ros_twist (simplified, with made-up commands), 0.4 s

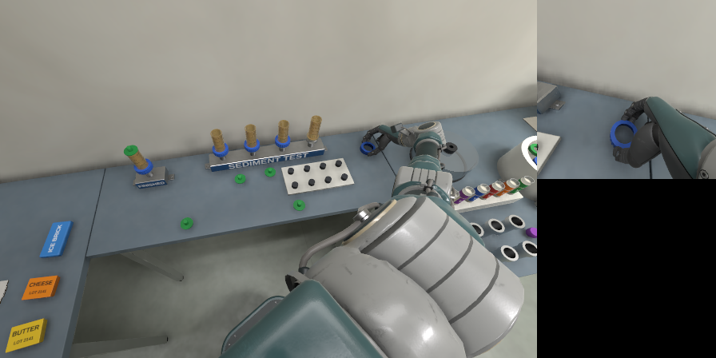R 326 -712 17, 26 34 -90, 80 -60 1, 46, tips 15 14 124, 24 75 126, 7 76 124, -10 41 57, -22 41 52. Base. Head -38 58. Camera 105 -49 710, 42 -33 -85, -62 -78 0

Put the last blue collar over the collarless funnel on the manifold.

twist: {linear: {x: 0.000, y: 0.002, z: 0.037}, angular: {x: 0.00, y: 0.00, z: 0.00}}
gripper: {position: 0.031}
thumb: {thumb_x: 0.000, thumb_y: 0.000, thumb_z: 0.000}
index: {index_x: 0.000, index_y: 0.000, index_z: 0.000}
middle: {middle_x: 0.000, middle_y: 0.000, middle_z: 0.000}
ring: {ring_x: 0.000, ring_y: 0.000, ring_z: 0.000}
little: {little_x: -0.001, little_y: 0.003, little_z: -0.003}
cmd_vel: {linear: {x: 0.000, y: 0.000}, angular: {z: 0.000}}
head: {pan: 0.00, tilt: 0.00}
